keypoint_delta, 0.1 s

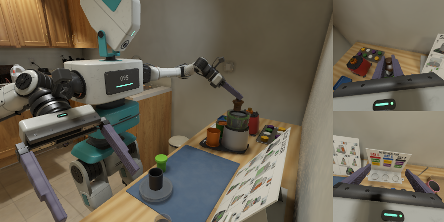R -110 228 254, 64 57 -51, -62 0 -78, 128. L 379 232 910, 79 59 -18, -22 0 -98, 23. Base. Camera 531, 0 33 95, 100 -1 0

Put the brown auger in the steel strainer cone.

R500500500 L513529512504498508500498496 B500500500
